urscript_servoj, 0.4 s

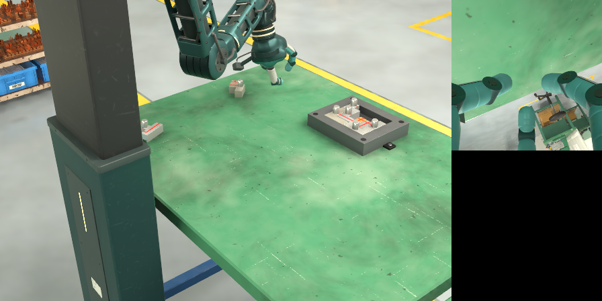R joints -24 11 98 -15 -112 -21, 493 153 98, 54 22 -81, 56 63 54, 35, tips 0 -26 153, 22 13 153, -22 13 153. Torso joints 812. Base. Camera -535 -999 806, 50 69 -53, 80 -60 -2
servoj([-0.4220, 0.1972, 1.7152, -0.2605, -1.9473, -0.3624])
rq_move(195)
set_thumb([0.000, -0.026, 0.153])
set_index([0.022, 0.013, 0.153])
set_middle([-0.022, 0.013, 0.153])
set_torso([0.812])
set_base([0.000, 0.000, 0.0000])

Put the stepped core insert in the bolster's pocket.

servoj([-0.6049, 0.3545, 1.4930, -0.5325, -1.9516, -0.9336])
set_thumb([0.000, -0.025, 0.152])
set_base([0.000, 0.000, -0.0003])
